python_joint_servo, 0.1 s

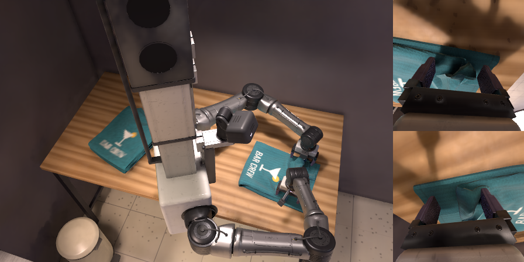R joints 91 21 -106 106 89 -73 31, 451 -23 49, -4 3 -100, -80 59 5, 85. L joints 83 30 -94 85 86 -85 -71, 580 152 51, -4 3 -100, 80 -59 -4, 89. Torso joints 332. Base. Camera 19 -656 1450, 5 61 -79, 98 -16 -6
right.servo_j([1.594, 0.360, -1.850, 1.845, 1.560, -1.275, 0.540])
right.gripper.move(0.085)
left.servo_j([1.456, 0.524, -1.635, 1.481, 1.497, -1.483, -1.243])
left.gripper.move(0.089)
torso.move(0.332)
base.move(0.000, 0.000, 0.000)

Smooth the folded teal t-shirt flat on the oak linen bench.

right.servo_j([1.611, 0.343, -1.869, 1.861, 1.530, -1.284, 0.581])
right.gripper.move(0.094)
left.servo_j([1.448, 0.550, -1.628, 1.520, 1.475, -1.448, -1.230])
left.gripper.move(0.094)
torso.move(0.334)
